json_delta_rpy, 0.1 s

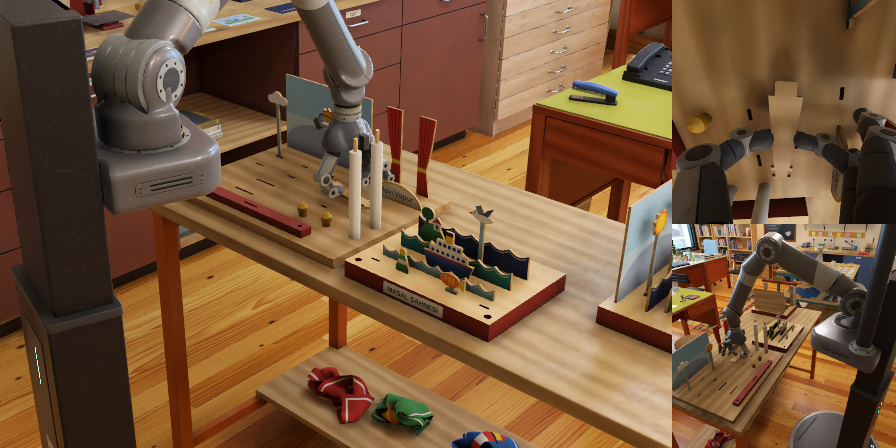R 584 229 49, 0 0 -100, 99 15 0, 24, tips 0 -25 159, 30 99 175, 0 22 160, -30 103 172. Base. Camera -412 -1423 917, 45 77 -44, 86 -50 0

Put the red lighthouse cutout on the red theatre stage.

{"arm": {"position": {"x": -1.8, "y": 1.0, "z": 7.5}, "grip": 0.06}}
